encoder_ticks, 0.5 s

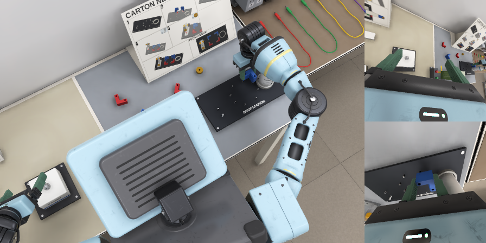R joints 120 51 -89 65 -90 99 4, 580 -453 62, -18 -3 -98, 17 -99 0, 40. L joints 32 71 52 143 -85 92 54, 377 360 288, 73 -25 -64, -1 -93 36, 110. Torso joints 321. Base. Camera 2 38 1331, 35 -14 -93, -36 -93 0
3419,2626,1039,2783,1021,3179,2097,40,2411,2851,2642,3680,1079,3091,2663,110,321,0,0,2048

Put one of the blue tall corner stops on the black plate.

3403,2627,1037,2782,1021,3167,2095,1,2411,2851,2642,3680,1079,3091,2663,110,321,0,0,2048
